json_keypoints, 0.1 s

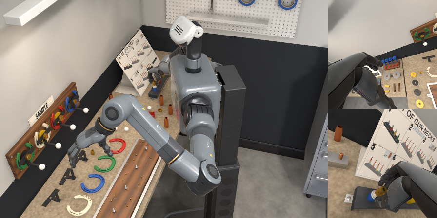R 150 -691 957, 2 -3 -100, 62 -79 3, 25, tips 16 26 123, 25 68 124, 6 68 124, -13 41 63. L 472 380 1430, 0 0 -100, -100 0 0, 96, tips 17 13 122, 29 -106 123, 6 -107 125, -18 -107 121. Base. Camera 333 1279 2318, -9 -77 -63, -99 14 -3
{"right": {"points": [148.3, -688.2, 1076.6, 136.3, -673.6, 956.0, 164.2, -709.1, 957.3], "thumb": [16.2, 26.4, 123.1], "index": [25.4, 68.0, 124.2], "middle": [5.6, 68.0, 124.5], "ring": [-13.2, 40.8, 62.6]}, "left": {"points": [472.3, 380.4, 1550.2, 414.3, 380.4, 1430.2, 530.3, 380.3, 1430.2], "thumb": [16.9, 12.7, 121.9], "index": [29.1, -106.0, 123.5], "middle": [5.6, -106.9, 124.6], "ring": [-18.0, -107.0, 121.0]}, "base": [0.0, 0.0, 0.000]}

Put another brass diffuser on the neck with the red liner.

{"right": {"points": [149.4, -686.3, 1098.5, 137.1, -670.5, 977.8, 165.7, -708.3, 979.3], "thumb": [17.2, 24.4, 123.1], "index": [25.5, 69.0, 124.2], "middle": [5.6, 68.1, 124.5], "ring": [-13.3, 40.1, 66.1]}, "left": {"points": [472.3, 380.5, 1550.2, 414.3, 380.5, 1430.2, 530.3, 380.5, 1430.2]}}
